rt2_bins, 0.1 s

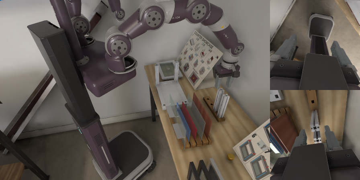R 482 -458 213, 0 1 -100, 84 -54 0, 50. L 289 132 323, 0 0 -100, 0 -100 0, 94. Base. Camera -268 -742 813, 43 64 -64, 76 -63 -12

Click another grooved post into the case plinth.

0 128 129 122 126 128 128 142 128 128 128 128 128 128 0 128 128 128
